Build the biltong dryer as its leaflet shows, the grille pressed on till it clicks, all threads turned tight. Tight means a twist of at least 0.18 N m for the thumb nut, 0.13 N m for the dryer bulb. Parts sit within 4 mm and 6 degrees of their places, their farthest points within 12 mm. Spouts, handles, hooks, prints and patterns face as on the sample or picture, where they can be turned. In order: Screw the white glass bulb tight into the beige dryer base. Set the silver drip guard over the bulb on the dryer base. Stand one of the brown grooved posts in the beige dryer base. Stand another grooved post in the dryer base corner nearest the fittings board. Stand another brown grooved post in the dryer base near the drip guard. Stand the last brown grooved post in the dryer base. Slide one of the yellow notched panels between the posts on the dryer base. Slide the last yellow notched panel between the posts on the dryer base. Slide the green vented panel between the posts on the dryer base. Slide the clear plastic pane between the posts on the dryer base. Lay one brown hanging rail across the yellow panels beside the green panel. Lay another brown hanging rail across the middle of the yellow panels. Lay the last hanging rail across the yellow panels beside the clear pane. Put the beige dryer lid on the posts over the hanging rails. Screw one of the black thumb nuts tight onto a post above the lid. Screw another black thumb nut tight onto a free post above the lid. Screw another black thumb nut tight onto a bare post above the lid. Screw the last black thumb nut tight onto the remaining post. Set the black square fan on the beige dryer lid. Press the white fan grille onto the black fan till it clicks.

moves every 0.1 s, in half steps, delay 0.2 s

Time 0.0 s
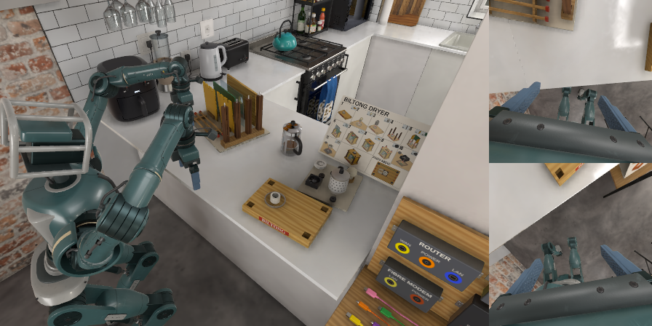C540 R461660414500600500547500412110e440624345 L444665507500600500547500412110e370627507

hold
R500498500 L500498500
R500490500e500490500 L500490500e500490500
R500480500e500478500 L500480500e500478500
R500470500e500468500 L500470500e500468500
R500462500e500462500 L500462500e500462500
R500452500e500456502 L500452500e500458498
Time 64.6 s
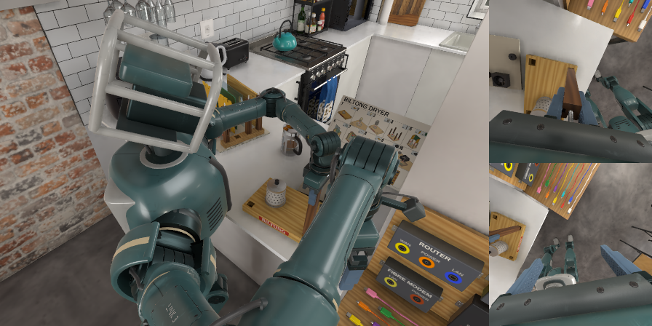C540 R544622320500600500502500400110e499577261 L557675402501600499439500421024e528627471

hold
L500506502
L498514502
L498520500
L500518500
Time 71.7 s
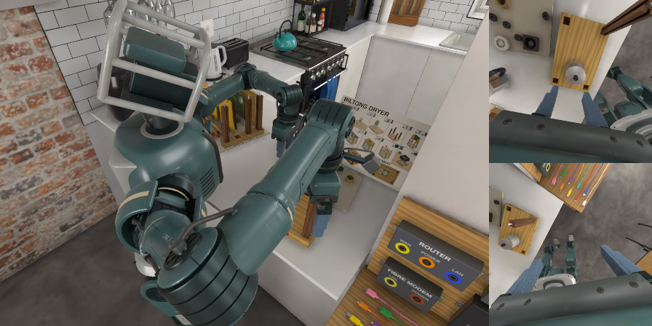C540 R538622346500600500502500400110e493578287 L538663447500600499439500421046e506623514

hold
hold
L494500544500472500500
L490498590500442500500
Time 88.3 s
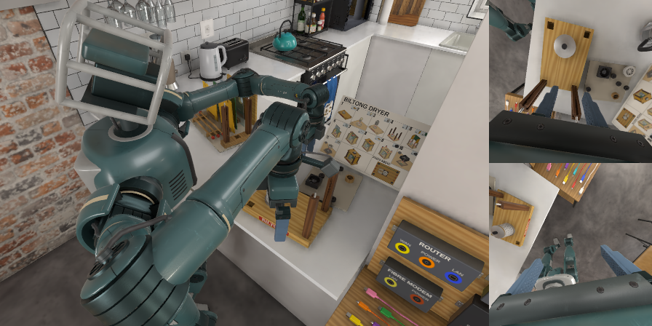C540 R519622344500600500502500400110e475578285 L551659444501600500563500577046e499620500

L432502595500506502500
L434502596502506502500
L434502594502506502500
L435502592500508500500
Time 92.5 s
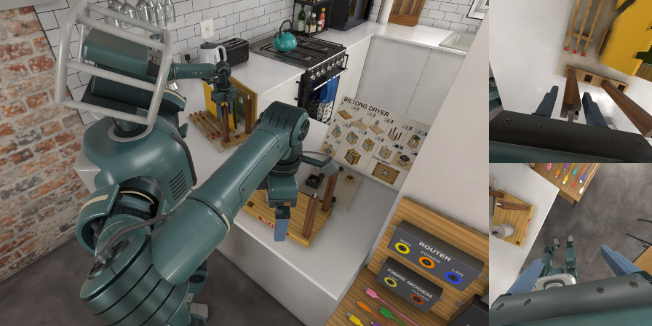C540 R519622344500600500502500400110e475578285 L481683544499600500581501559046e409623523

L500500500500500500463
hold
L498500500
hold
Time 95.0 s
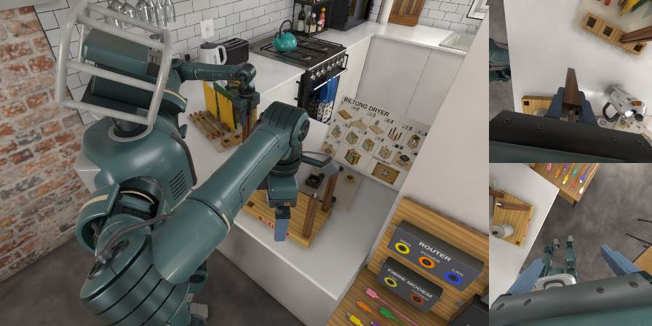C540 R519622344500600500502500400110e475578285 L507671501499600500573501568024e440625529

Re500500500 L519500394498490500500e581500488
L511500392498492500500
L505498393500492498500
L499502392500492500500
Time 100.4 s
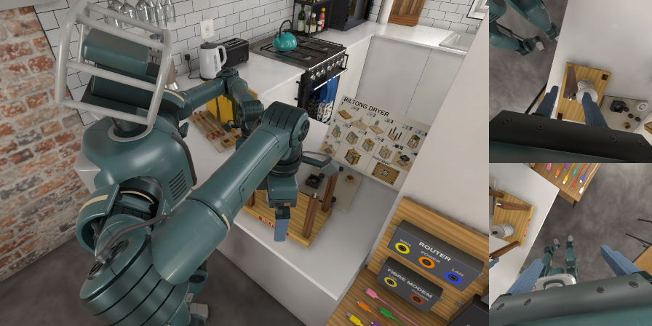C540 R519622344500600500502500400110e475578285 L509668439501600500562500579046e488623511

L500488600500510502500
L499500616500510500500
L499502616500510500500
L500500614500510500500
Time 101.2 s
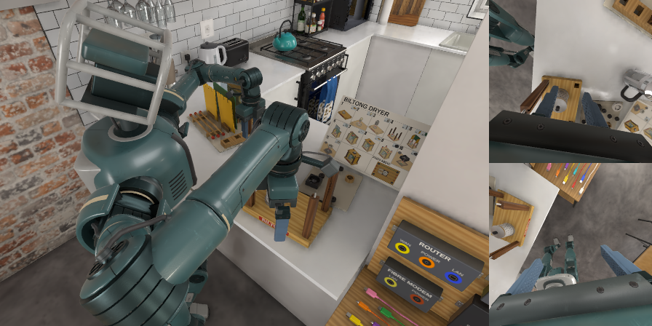C540 R519622344500600500502500400110e475578285 L509662479500600499571500571046e451624528

L500500614500512500500
L499500616502512500500
L499500616502510500500
L500500614502510500500
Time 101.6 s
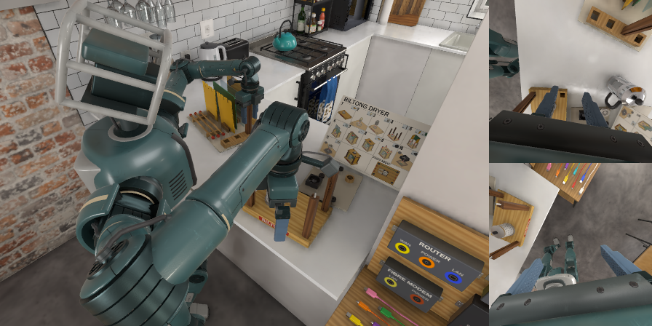C540 R519622344500600500502500400110e475578285 L509662501500600499575501566046e441624529

L502498614500510500500
L502498614500510500500
L501500616502512500500
L501500616502512500500
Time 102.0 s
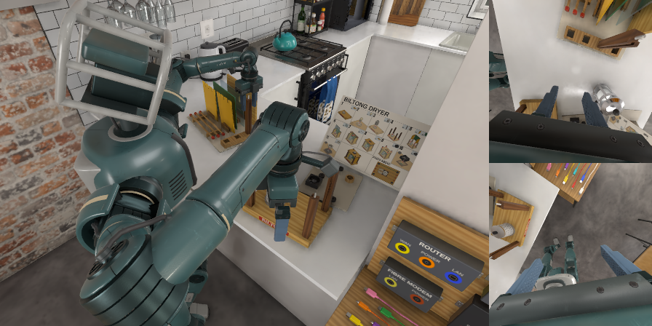C540 R519622344500600500502500400110e475578285 L509662525499600499580501560046e436624529

L502500612502510500500
L500500600502508498500
L501500584502508498500
L501500549
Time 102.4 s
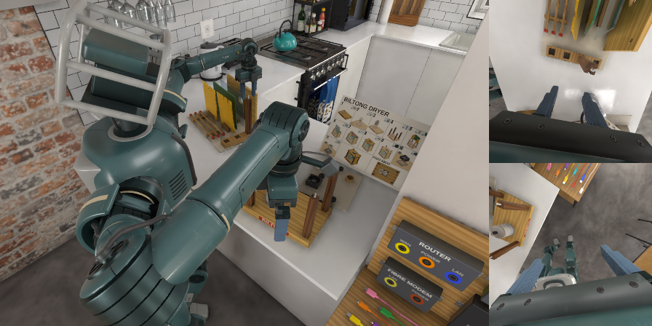C540 R519622344500600500502500400110e475578285 L509661552499600499584501554046e440624529

L505500517
L504498501502502500500
hold
L502500498500500500500
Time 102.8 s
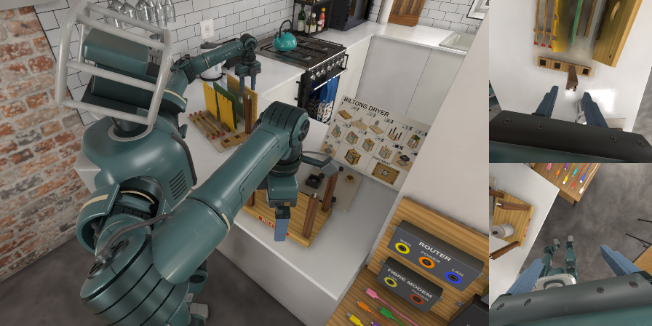C540 R519622344500600500502500400110e475578285 L508662561499600500586501551046e443624529

hold
L502506500
L502530500
L500556498
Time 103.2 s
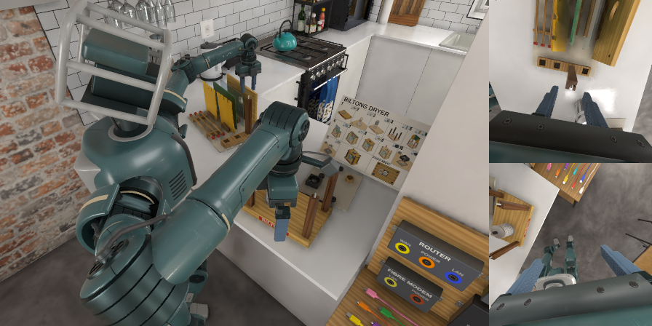C540 R519622344500600500502500400110e475578285 L509662561499600500586501551046e443624529

L500570498500500498500
L500572500
L500570502
L500564500
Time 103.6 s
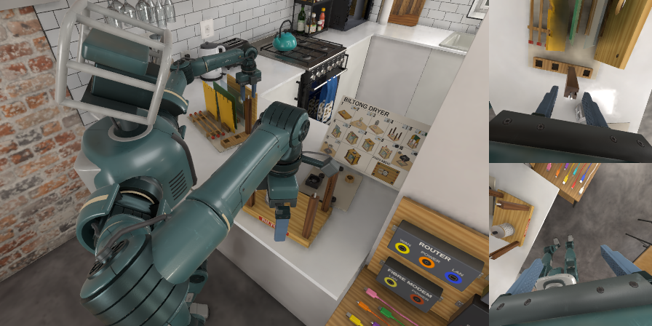C540 R519622344500600500502500400110e475578285 L509673561500600500586500551046e442625529

L500540500
hold
hold
L500498500500500500460
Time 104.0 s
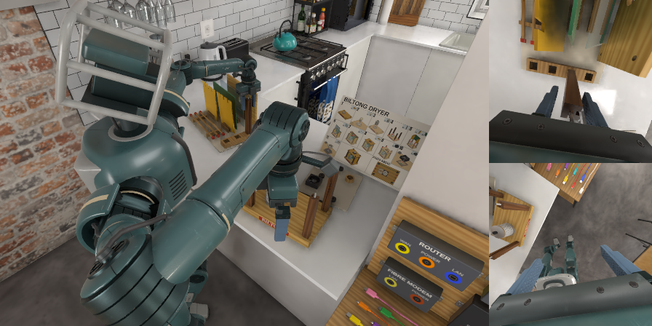C540 R519622344500600500502500400110e475578285 L509684561500600500586500551046e441625529

L500500500500500500460
L500500500500500500460
L500500500500500500467
hold
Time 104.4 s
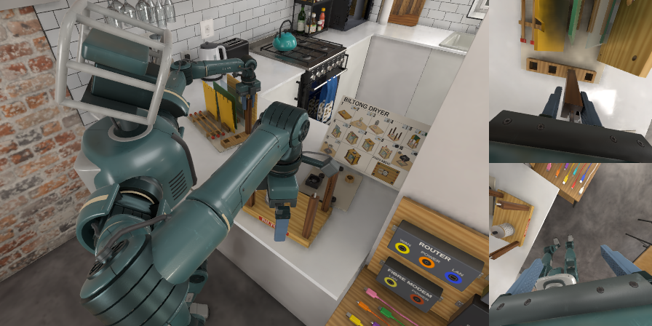C540 R519622344500600500502500400110e475578285 L509684561500600500586500551028e441625529

L500500500
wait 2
L500468500
L501440496500502500500
L506436477500508500500
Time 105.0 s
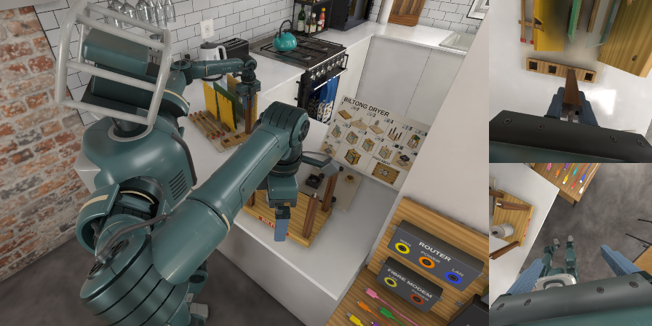C540 R520622344500600500502500400110e475578285 L509682561500600500586500551024e441625529

L513452452500518500500
L520474422500528500500
L524490401500536500500
L526500391500540502500
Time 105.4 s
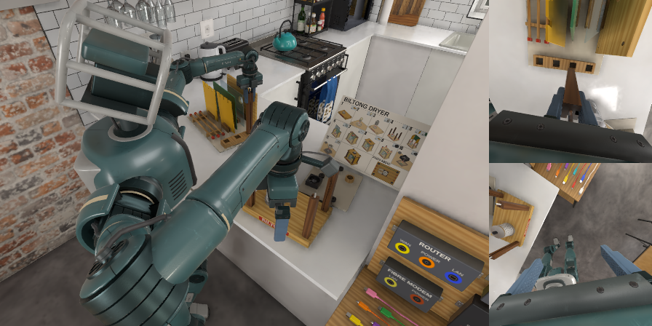C540 R519622344500600500502500400110e475578285 L511672552500600500591500540024e440624529

L526502391498540502500
L526502391498540500500
L526502391498540500500
L528502391500540500500
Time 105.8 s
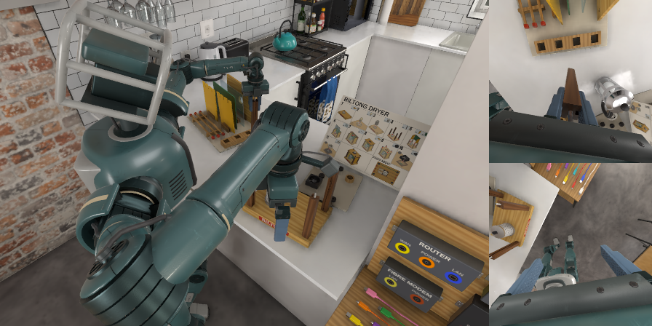C540 R520622344500600500502500400110e475578285 L517672529500600500599500512024e442625529

L528500391500540500500
L528500391498542500500e552508495
L527500393498540500500e559506490
L528500391500540500500e566508485
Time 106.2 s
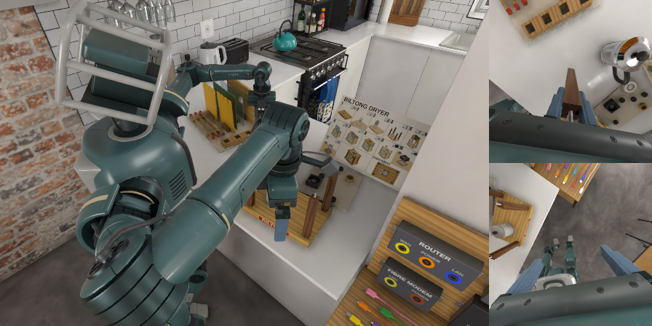C540 R520622344500600500502500400110e475577285 L522672506500600500599500483024e451627528

L526502391500540500500e571512480
L526502391500540500500e576510475
L527502395500540500500
L524508411500534500500
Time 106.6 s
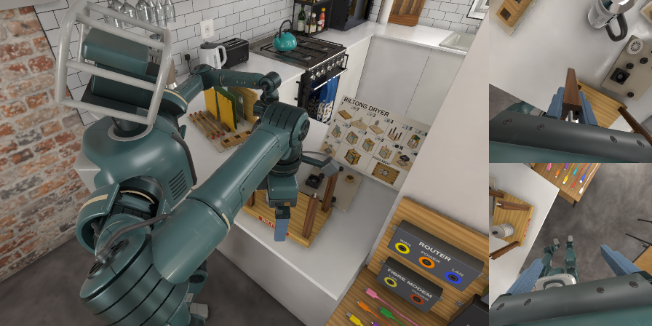C540 R519622344500600500502500400110e475578285 L528672483500600501589500455024e466629524

L516516432498526500500
L509516463498514500500
hold
L500500500
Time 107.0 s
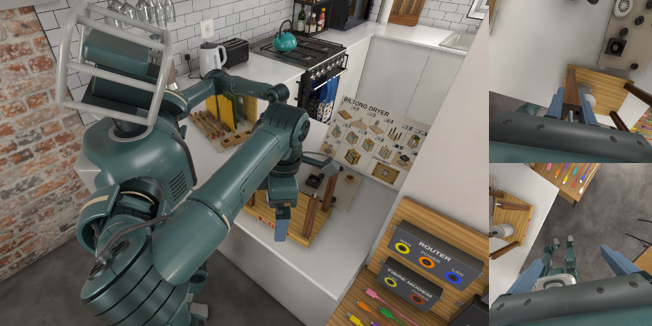C540 R520622344500600500502500400110e475578285 L532675469500600500579500439024e476631519

hold
L500500500
L500508502
L498516502
L498518500
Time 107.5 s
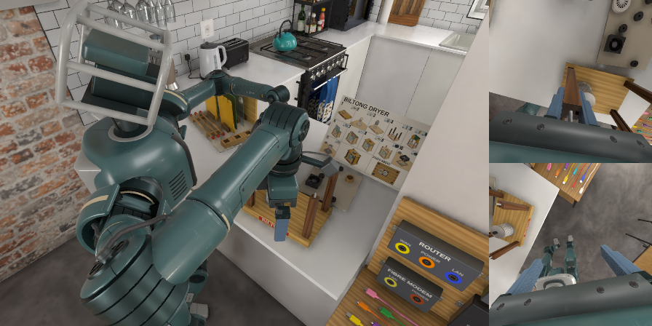C540 R519622344500600500502500400110e475578285 L532675468500600500579500439024e477632519

L500516500
hold
hold
hold
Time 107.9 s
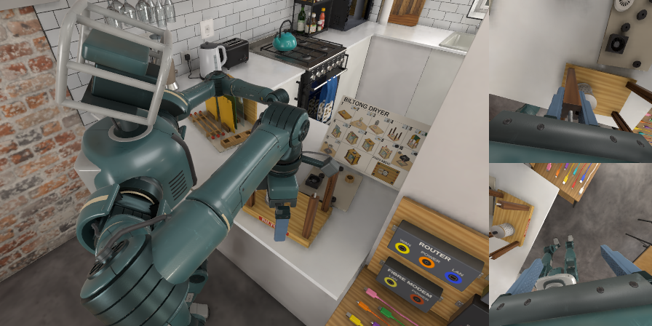C540 R519622344500600500502500400110e475578285 L532678468500600500579500439024e476632519

L498510500
L498518500
L498526500
L500534500
L500540502
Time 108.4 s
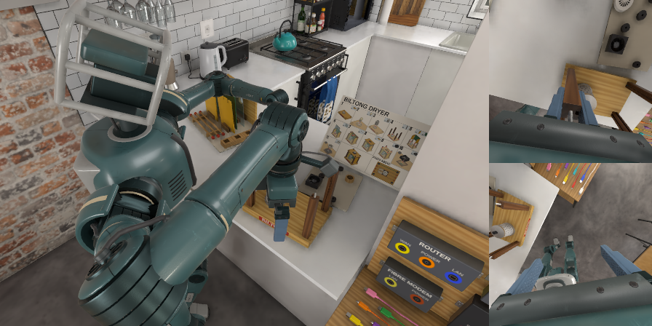C540 R519622344500600500502500400110e475578285 L532678468501600500579500439024e476632519

L500546502
L500548502
L500546502
L500540502
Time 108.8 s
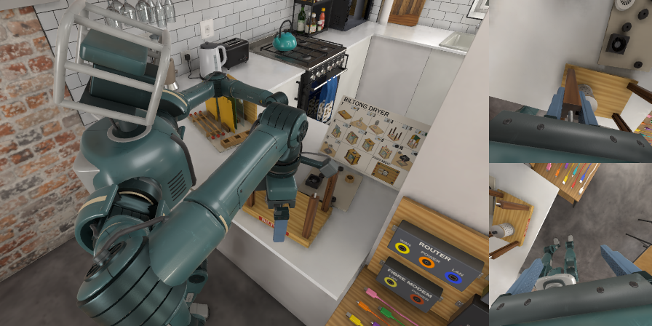C540 R519622343500600500502500400110e475578285 L532681468501600500579499439024e476633519

hold
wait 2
L500514502
L500502502
L498498502
